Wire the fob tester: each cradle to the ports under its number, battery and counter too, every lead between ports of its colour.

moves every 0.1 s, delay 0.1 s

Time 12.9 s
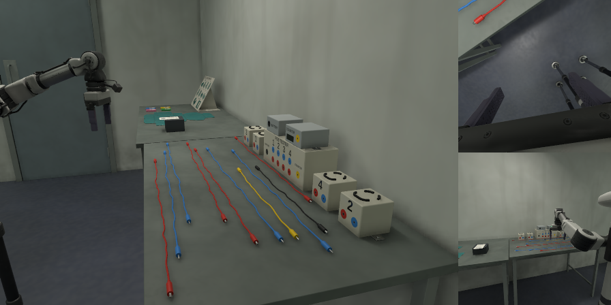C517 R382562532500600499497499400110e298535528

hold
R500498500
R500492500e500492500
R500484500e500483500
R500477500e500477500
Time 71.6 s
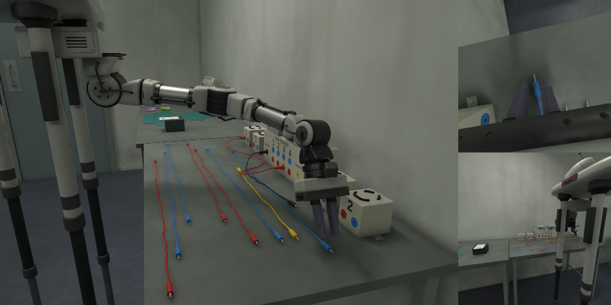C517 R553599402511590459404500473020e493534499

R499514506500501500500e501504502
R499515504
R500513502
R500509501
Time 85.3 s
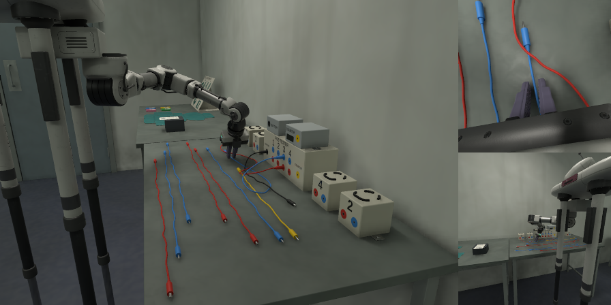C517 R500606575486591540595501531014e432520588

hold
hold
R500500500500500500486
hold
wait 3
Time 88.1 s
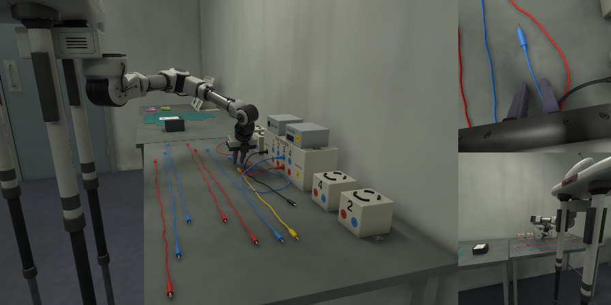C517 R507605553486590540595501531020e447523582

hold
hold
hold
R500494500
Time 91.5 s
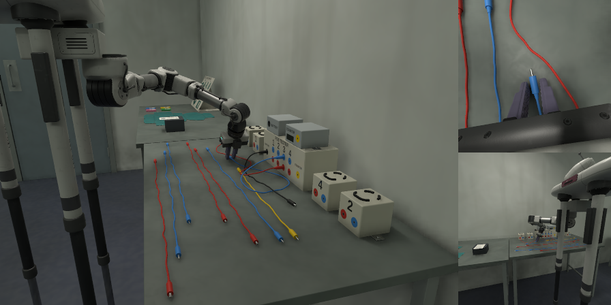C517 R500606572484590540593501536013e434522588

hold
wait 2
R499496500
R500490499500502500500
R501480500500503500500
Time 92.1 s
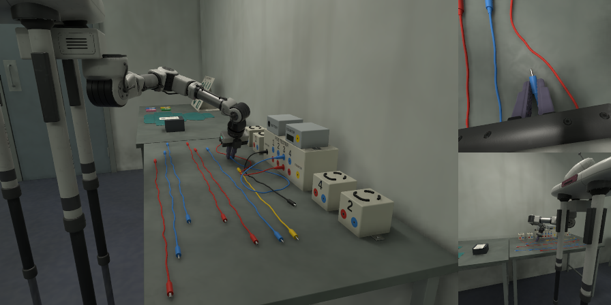C517 R500604572484590540593501535011e433521588

R500471500500504500500e496481500
R500465502500506500500e491475501
R500465505500509500500
R500470510500513500500
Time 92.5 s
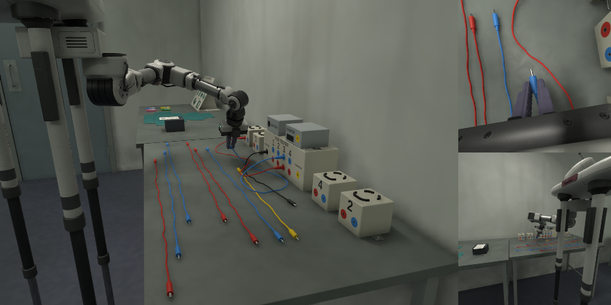C517 R500591572488590541596500527011e429512588

R500477516500517501500
R499486522500521501500
R499492527500523500500e470489504
R499495529500525499500e467490503
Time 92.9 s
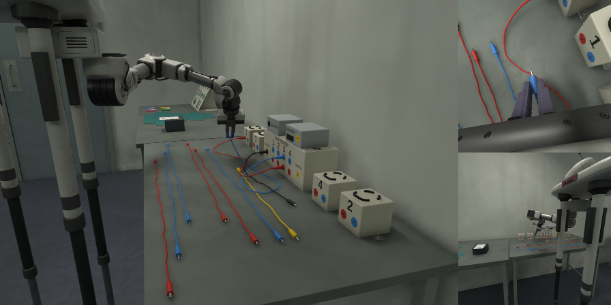C517 R500584580498590543600501502011e422508589

R499495529501526500500
R500497529501526500500
R501498529500526500500
R501499529500525500500e470502501
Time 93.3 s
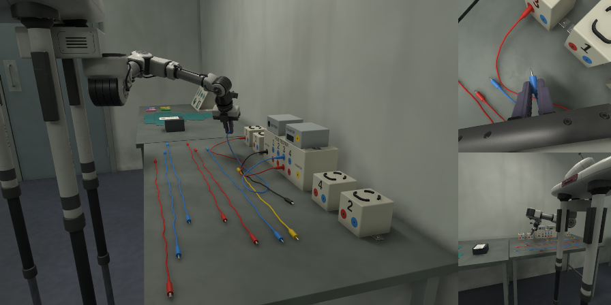C517 R500582592515590540593501464011e408505591

R501501529500525500500e474503500
R502503529500526500500e476506500
R503504529500526499500e480509500
R503504530501526499500e484510500
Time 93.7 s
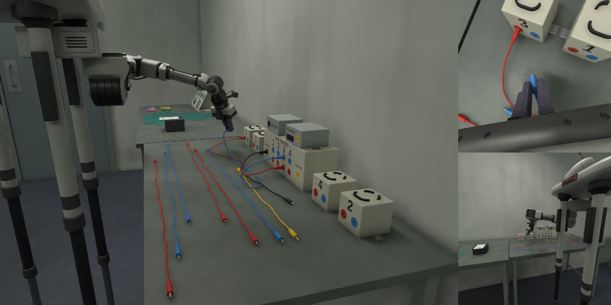C517 R501583606531590530570500429011e395508591

R503506528501525500500e490514501
R505509524500523500500e497517502
R507513521500521500500e501517502
R510520515500517500500
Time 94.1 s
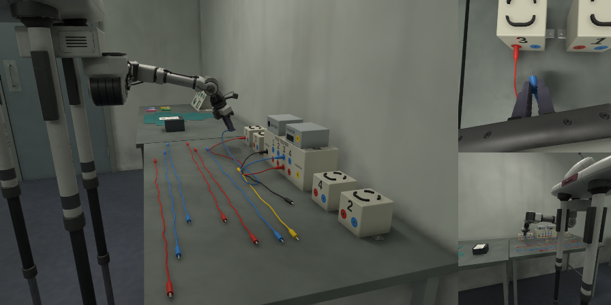C517 R503586616539590519545499411011e392513591

R512524510500513500500
R513524506501510500500
R511522504501507499500
R509517501500504499500
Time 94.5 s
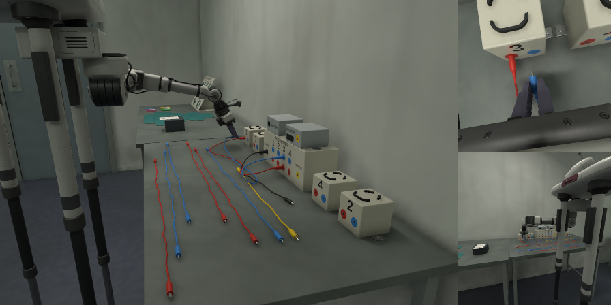C517 R508597620542590512527500404011e398524592

R506511501500503500500
R503505501
hold
hold
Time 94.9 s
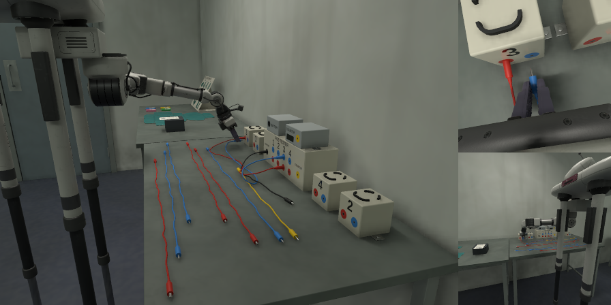C517 R510600620543590510525500403011e399527593

hold
R503499499
R507499499500500499500e504496500
R510499499e506499500
R511499500500500499500e508500500
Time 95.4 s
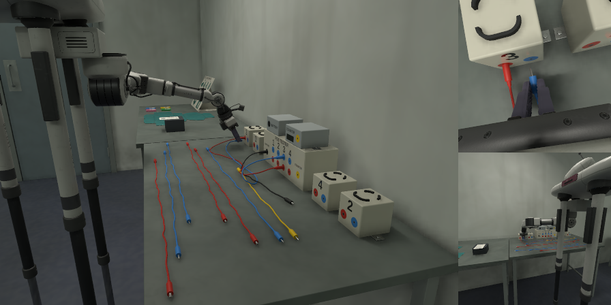C517 R512600620544589511525500403011e401526593

R510500500
R509499502
R508501502
R509500502
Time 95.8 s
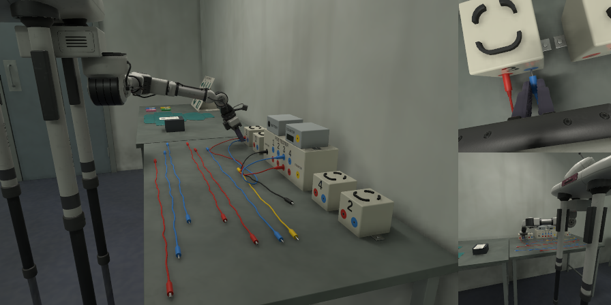C517 R516600620544589510525499403011e405527593

R510499503
R510499503
R510499503
R510500503
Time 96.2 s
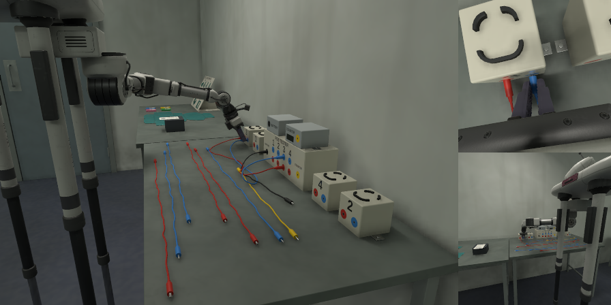C517 R518600621543590510525499403011e407527593

R508500502
hold
hold
R503500501
R499500500
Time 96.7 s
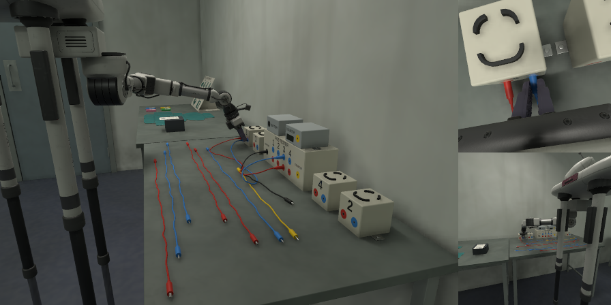C517 R519600621542590510525499403011e408527592

R499500499
hold
hold
R499499499500500500510
hold
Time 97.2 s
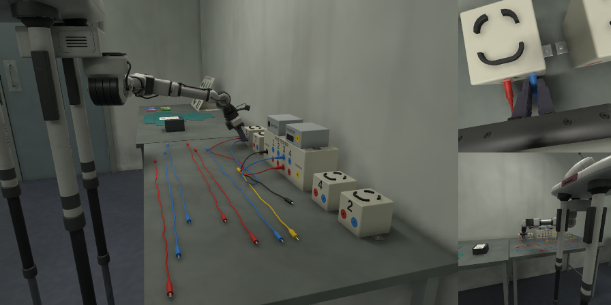C517 R519600621544589511525500403011e407527593

hold
hold
R499499500
hold
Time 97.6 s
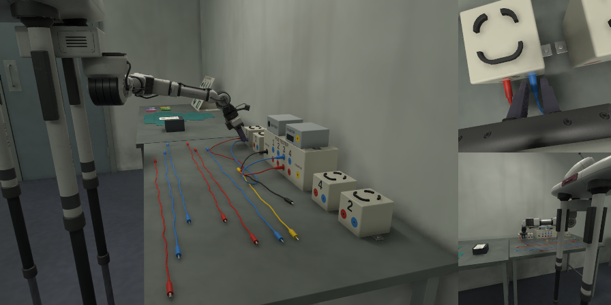C517 R518600621544589511525500403021e407527593

hold
hold
R497497499
R492492498500499500500
R486485497500497500500e484486501
